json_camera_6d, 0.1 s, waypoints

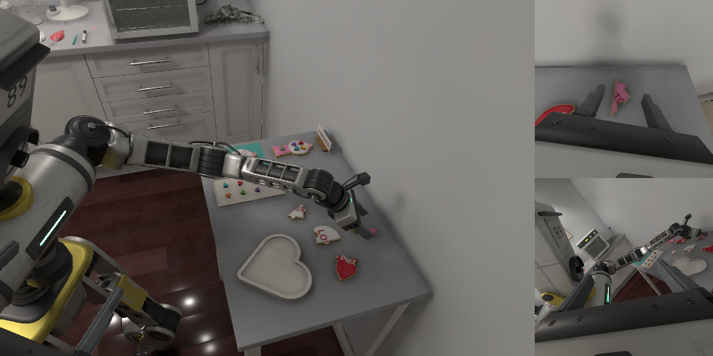R -224 109 374, 17 -55 82, 88 46 13, 110. L 264 121 926, 68 51 52, 0 72 -70, 65. Base. Camera 790, 3 -70 -71
{"right": {"position": [-0.224, 0.109, 0.374], "rotation": [0.448, -0.694, -0.564, 0.878, 0.459, 0.133], "gripper": 0.110}, "left": {"position": [0.264, 0.121, 0.926], "rotation": [0.730, -0.475, -0.491, -0.004, 0.716, -0.698], "gripper": 0.065}, "base": [0.000, 0.000, 0.000]}

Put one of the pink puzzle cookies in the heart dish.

{"right": {"position": [-0.224, 0.108, 0.374], "rotation": [0.448, -0.694, -0.564, 0.878, 0.459, 0.134], "gripper": 0.110}, "left": {"position": [0.266, 0.128, 0.933], "rotation": [0.727, -0.481, -0.490, 0.000, 0.713, -0.701], "gripper": 0.062}, "base": [0.000, 0.000, 0.000]}
